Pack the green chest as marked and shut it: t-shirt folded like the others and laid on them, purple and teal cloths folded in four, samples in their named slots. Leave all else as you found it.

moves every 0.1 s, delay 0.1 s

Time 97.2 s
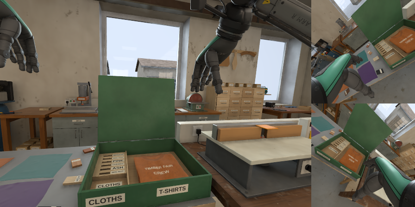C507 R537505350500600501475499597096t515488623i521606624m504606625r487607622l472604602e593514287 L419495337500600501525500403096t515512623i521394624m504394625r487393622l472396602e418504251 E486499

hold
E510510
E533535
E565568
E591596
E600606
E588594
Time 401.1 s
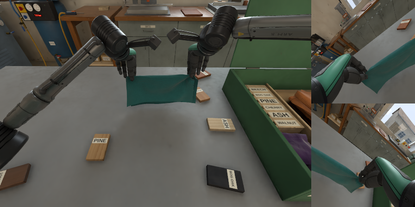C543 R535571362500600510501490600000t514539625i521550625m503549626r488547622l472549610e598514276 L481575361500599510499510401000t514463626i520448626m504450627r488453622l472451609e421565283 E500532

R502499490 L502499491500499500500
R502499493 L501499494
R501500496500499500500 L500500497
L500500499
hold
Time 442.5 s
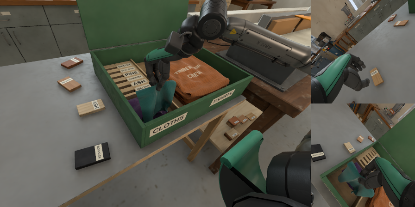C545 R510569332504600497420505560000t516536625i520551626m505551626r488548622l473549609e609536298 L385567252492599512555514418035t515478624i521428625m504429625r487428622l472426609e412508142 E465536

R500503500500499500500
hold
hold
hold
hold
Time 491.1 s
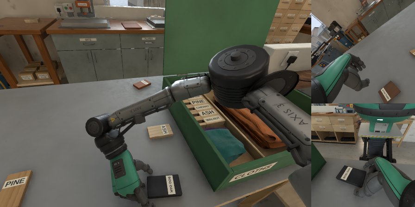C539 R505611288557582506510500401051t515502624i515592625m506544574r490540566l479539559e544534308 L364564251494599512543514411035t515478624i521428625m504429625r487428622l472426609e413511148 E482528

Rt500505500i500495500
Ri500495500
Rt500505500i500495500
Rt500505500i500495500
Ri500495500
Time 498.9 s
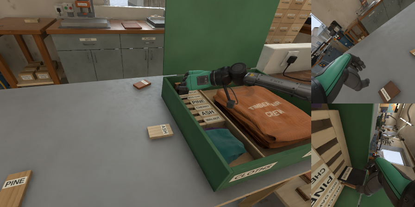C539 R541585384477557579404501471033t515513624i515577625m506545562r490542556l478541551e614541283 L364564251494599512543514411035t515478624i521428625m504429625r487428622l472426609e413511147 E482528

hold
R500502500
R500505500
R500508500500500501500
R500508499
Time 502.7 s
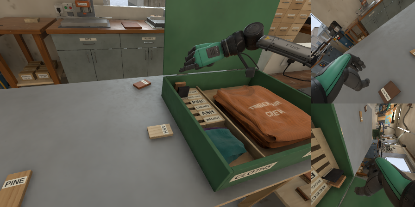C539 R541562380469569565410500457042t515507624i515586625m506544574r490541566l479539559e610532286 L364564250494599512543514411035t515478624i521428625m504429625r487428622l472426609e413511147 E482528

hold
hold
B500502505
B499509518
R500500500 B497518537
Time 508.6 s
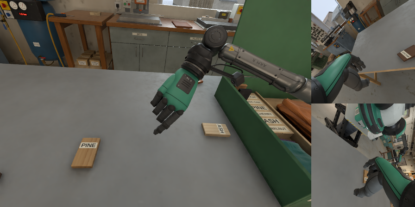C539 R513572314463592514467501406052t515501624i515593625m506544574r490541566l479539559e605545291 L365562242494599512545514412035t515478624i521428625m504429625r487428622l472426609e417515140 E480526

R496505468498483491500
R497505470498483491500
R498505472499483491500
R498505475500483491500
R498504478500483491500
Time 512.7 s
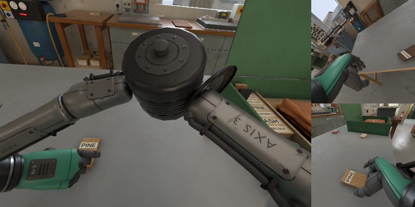C539 R459593297497582558600500505052t515501624i515592625m506544574r490541566l479539559e508527289 L365562242494599512545514412035t515478624i521428625m504429625r487428622l472426609e417515140 E480526

R501505498
R501507498
R500508498e499509501
R500510499e499511501
R500511499e499512501
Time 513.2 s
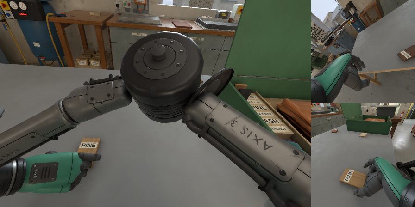C539 R459596297497582558600500505052t515501624i515592625m506544574r490541566l479539559e508529289 L365562242494599512545514412035t515478624i521428625m504429625r487428622l472426609e417515140 E480526

R501511500e499510501
R501511499e499510501
R500509500e500508501
R500505500
hold
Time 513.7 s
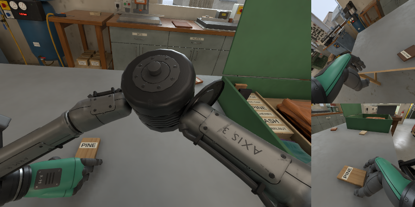C539 R459601297497582558600500505052t515501624i515592625m506544574r490541566l479539559e508534290 L365562242494599512545514412035t515478624i521428625m504429625r487428622l472426609e417515140 E480526

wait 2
Rt498500500
Rt498503500i500497500
Rt499505500i500495500
Ri500495500
Rt499505500i500495500
Rt499505500i500494500
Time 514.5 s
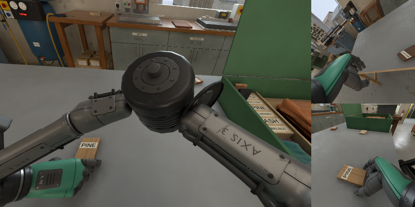C539 R459602297496582557600501505047t516504624i515588625m506544574r490541566l479539559e508534290 L365562242494599512545514412035t515478624i521428625m504429625r487428622l472426609e417515140 E480526

Rt499505500
Rt499505500i500495500
Rt499505500i500495500
Ri500495500
Rt499504500i500495500
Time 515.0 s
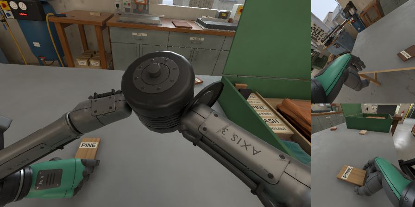C539 R459602297497582558600500505038t516509624i515581625m506544574r490541566l479539559e508534290 L365562242494599512545514412035t515478624i521428625m504429625r487428622l472426609e417515140 E480526

Rt499504500i500495500
Rt499504500i500495500
Rt499501500i500499500
Rt499511499i500490499m500500498r500500498l500500499
Rt500521497i502481496m500500497r500500497l500500497
Rt501527496i503474494m500500497
Rm500500497r500500497l501501497
Rt501528495i503473493m500500497r500500497l501501498
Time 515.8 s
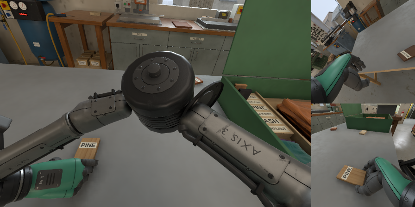C539 R459602297497582558600500505033t516512624i516576625m506544572r490540564l478539557e508534290 L365562242494599512545514412035t515478624i521428625m504429625r487428622l472426609e417515140 E480526

Rm500500497l501501498
Rm500500497r500500497l500500498
hold
Rm500500497r500501497l500500498
R500496500
R500489500m500500497r500501498l500501498e500491499
R500479500e501481498
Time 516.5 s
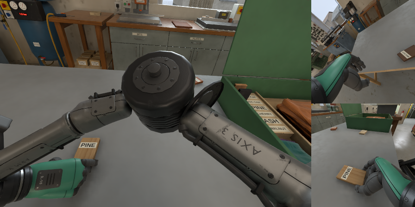C539 R459601297496582557600501505033t516513624i516576625m506544566r490541558l478540553e508534290 L365562242494599512545514412035t515478624i521428625m504429625r487428622l472426609e417515140 E480526

R500468500m500501498r500501498e503472497
R508463498499503500500e507466498
R522463495496507500500e517464504
R536471491494512500500e526470511
R545481488493515500500e532479517
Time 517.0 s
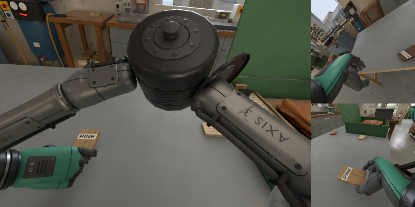C539 R463587296498583556600501502033t515513624i516576625m506545563r490542556l478541551e511520290 L365562242494599512545514412035t515478624i521428625m504429625r487428622l472426609e418515140 E480526

R549488485492517500500
R549491483491518501500e537488517
R547490483491518502500e539488515
R546490482491518502500e542489514
R543491481491518502500t503528495r500501500l500501500
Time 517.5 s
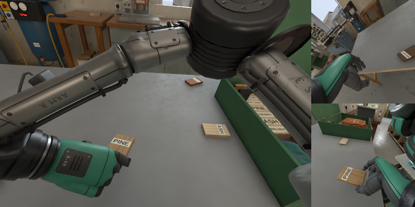C539 R486580288510590543597502475033t515513624i516576625m506545563r490542556l478541551e529512298 L365562242494599512545514412035t515478624i521428625m504429625r487428622l472426609e417515140 E480526

R540490481491518503500
R537492481491518503500
R535491482492518504500
R532490483492518505500
R530490484493518505500
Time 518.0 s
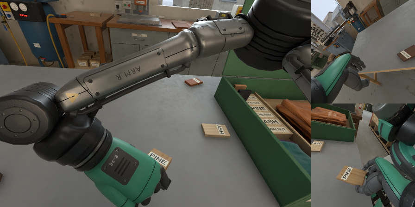C539 R505576278514595526585501448033t516513625i516576625m506545563r490543556l478542551e550510303 L365563242494599512545514412035t515478624i521428625m504429625r487428622l472426609e417515140 E480526

R527490485493518505500
R525491486493518506500
R522491487493518506500
R520490489494518506500
R518490491495518507500
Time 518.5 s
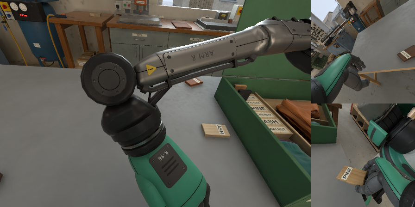C539 R519572271510599511565502424033t516513625i516576625m506545563r490543556l478542551e573512302 L365563242494599512545514412035t515478624i521428625m504429625r487428622l472426609e417515140 E480526

R517491492495517507500
R515491494496517507500
R513491497496517508500
R512491500497517508500
R512492502497517508500
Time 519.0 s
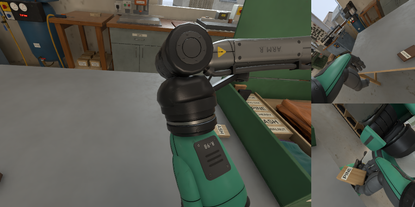C539 R526567267498600502540502408033t516513625i516576625m506545563r490543556l478542551e595517295 L365563242494599512545514412035t515478624i521428625m504429625r487428622l472426609e417515140 E480526

R511492503498517508500
R510491506498517508500t503528495
R509491509499517508500
R509492512499517508500
R509493514500517508500
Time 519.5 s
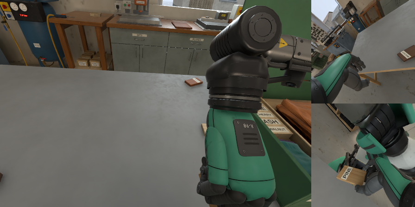C539 R531563269484599501511502401033t517513625i516576625m506545563r490543556l478542551e613526282 L365563242494599512545514412035t515478624i521428625m504429625r487428622l472426609e417515140 E480526

R509493516501517509500
R510493519502517509500
R511493521502517508500
R511494524502517508500
R512494526502517508500e510518477
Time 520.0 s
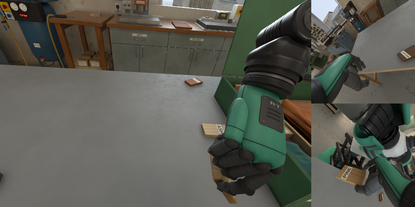C539 R536559278470595509480503402033t517513625i516576625m506545563r490543556l478542551e623536268 L365563242494599512545514412035t515478624i521428625m504429625r487428622l472426609e417515140 E480526

R513494528503517508500e508518478
R515494530504518507500e506518480
R516494532505517507500e505515482
R518494534505517507500
R520494536505517507500
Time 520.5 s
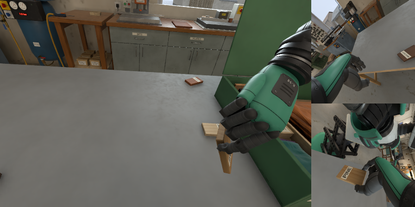C539 R542555293463590524452503413033t517513625i516576625m506545563r490543556l478542551e627544257 L365562242494599512545514412035t515478624i521428625m504429625r487428622l472426609e417515140 E480526

R522495537505517507500
R524495539506517506500
R527495540507518506500
R529495540507518505500e501508491
R530495540507517505500e500507495
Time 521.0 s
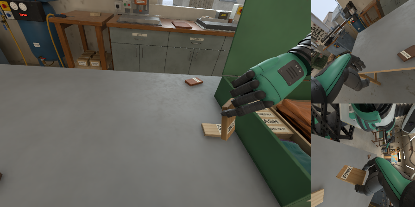C539 R554553313462582543428503431033t518513625i516576625m506545563r490543556l478542551e629548251 L365562242494599512545514412035t515478624i521428625m504429625r487428622l472426609e417515140 E480526

R531495540507516505500e500506496
R533495540507516504500e500505497
R535495538507516503500e500502498
R535495537507516503500
R536496536508515503500
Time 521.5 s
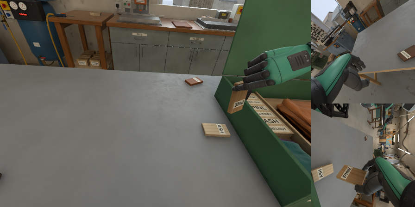C539 R571550333471573561411503454033t518513625i516576625m506545563r490543556l478542551e629550249 L365562242494599512545514412035t515478624i521428625m504429625r487428622l472426609e417515140 E480526

R537498536508515502500
R538499535508515502500
R539501534507515501500e499503503
R540504532507514501500t500527494e499504502
R540507531507514501500
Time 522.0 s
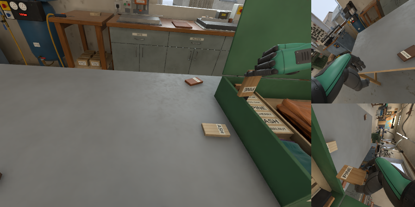C539 R590549352485564576402503479033t518513625i516576625m506545563r490543556l478542551e629550249 L365562242494599512545514412035t515478624i521428625m504429625r487428622l472426609e417515140 E480526

R535517526506511500500
R523530517504508500500
R512539508503504500500
R504542502e500510490
R501536500e499511493
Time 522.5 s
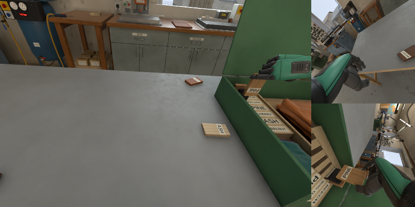C539 R605559363498557582400503495033t517513624i516576625m506545563r490543556l478542551e629551248 L365562242494599512545514412035t515478624i521428625m504429625r487428622l472426609e417515140 E480526

R499527500e499508496
R499516500500501500500e500502497
R499508499
hold
hold
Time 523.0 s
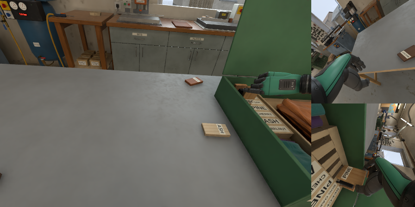C539 R606572363499557582400503496033t517513624i516576625m506545563r490543556l478542551e629554245 L365562242494599512545514412035t515478624i521428625m504429625r487428622l472426609e417515140 E480526

hold
R502500498
R504501496501499500500
R503502496
R501502498
R500502499
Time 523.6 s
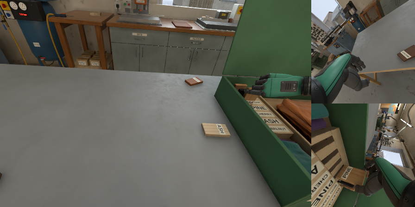C539 R606572362498556583400503496033t517513624i516576625m506545563r490543556l478542551e629555244 L365562242494599512545514412035t515478624i521428625m504429625r487428622l472426609e417515140 E480526

R500503500
R500504500
R500505500
R500506500
R500506500
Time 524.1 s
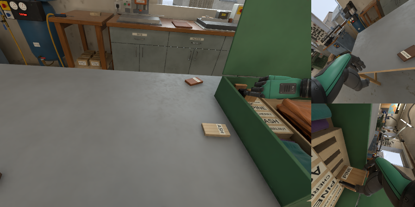C539 R606574362498556583400503496033t517513624i516576625m506545563r490543556l478542551e629555244 L365562242494599512545514412035t515478624i521428625m504429625r487428622l472426609e417515140 E480526

hold
hold
hold
R501505499
R501510498
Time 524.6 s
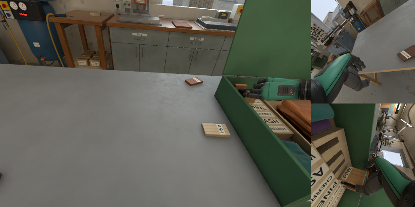C539 R606576362498556583400503496033t517513624i516576625m506545563r490543556l478542551e629555243 L365562242494599512545514412035t515478624i521428625m504429625r487428622l472426609e417515140 E480526

R502515497
R502515497e499506496
R502515497501500500500e498509496
R502514497
R501513498t504527495i503474494
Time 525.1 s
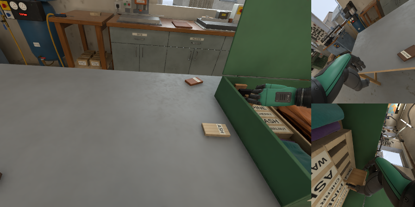C539 R607582361498554584400503496033t514513624i514576625m506545563r490543556l478542551e628557242 L365562242494599512545514412035t515478624i521428625m504429625r487428622l472426609e418515140 E480526

hold
Rt509528495
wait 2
R500504501t505514499i502486498
R499500502t499500500i500499500
R499499502t500499500i500501500
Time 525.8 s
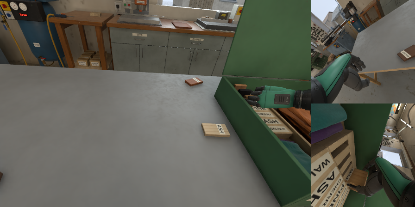C539 R607583361498554584400503496033t512512624i514577625m506545563r490543556l478542551e628558242 L365563242494599512545514412035t515478624i521428625m504429625r487428622l472426609e418515141 E480526

Rt500499500i500502500
Rt500499500i500502500
R499499500t500498500i500503500
Rt502495500i501507500m500499504r500499502l501498502
Rt503497500m500499507r500498506l500499503
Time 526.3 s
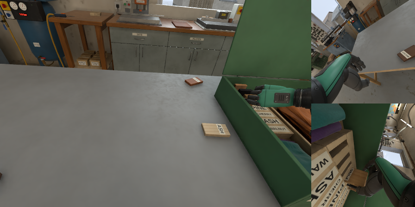C539 R607582361498555583400503496038t511509624i513580625m506545563r490543556l478542551e628557242 L365562242494599512545514412035t515478624i521428625m504429625r487428622l472426609e417515140 E480526

Ri501504500m500498507r500499505l501498505
Rt502501500m500500506r500499503l500499503
Rm500500504r500500502
Rm500501503r500500502l500500502
Rr500500502
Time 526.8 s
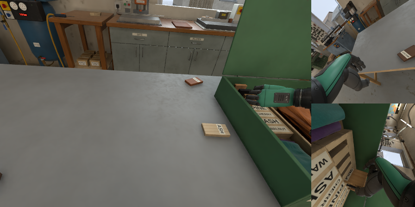C539 R607582362498555583400503496043t514507624i514585625m506543572r490541562l478540556e628557242 L365562242494599512545514412035t515478624i521428625m504429625r487428622l472426609e417515140 E480526

Rm500500501r500500502
R500499500r500500502l500500502
R500493500
R500484500r500499501
R500473499r500499501l501499501
R498464499500499501500e501495504
